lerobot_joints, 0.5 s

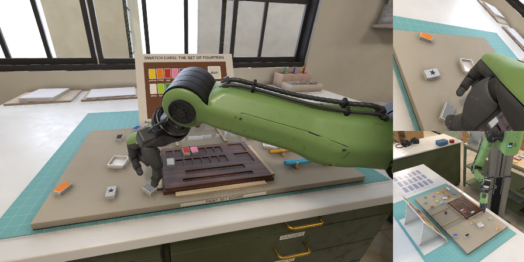R joints -11 17 113 -65 28, 428 -265 68, 4 0 -100, 94 -33 3, 21, tips 15 22 124, 15 72 125, 6 43 74, -10 40 66. Torso joints 885. Camera 213 6 337, 32 -84 -44, -93 -36 1
{"j1.pos": -11.5, "j2.pos": 17.1, "j3.pos": 113.2, "j4.pos": -65.5, "j5.pos": 28.2, "grip.pos": 22, "thumb_x.pos": 15.1, "thumb_y.pos": 21.7, "thumb_z.pos": 124.2, "index_x.pos": 15.0, "index_y.pos": 72.1, "index_z.pos": 125.1, "middle_x.pos": 6.3, "middle_y.pos": 43.4, "middle_z.pos": 73.8, "ring_x.pos": -9.9, "ring_y.pos": 40.1, "ring_z.pos": 65.5, "t1.pos": 885.4}

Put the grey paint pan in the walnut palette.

{"j1.pos": -11.4, "j2.pos": 17.2, "j3.pos": 113.7, "j4.pos": -66.0, "j5.pos": 28.3, "grip.pos": 22, "thumb_x.pos": 14.3, "thumb_y.pos": 22.5, "thumb_z.pos": 124.2, "index_x.pos": 14.8, "index_y.pos": 72.2, "index_z.pos": 125.0, "middle_x.pos": 6.2, "middle_y.pos": 43.8, "middle_z.pos": 73.7, "ring_x.pos": -9.9, "ring_y.pos": 40.2, "ring_z.pos": 65.4, "t1.pos": 858.3}
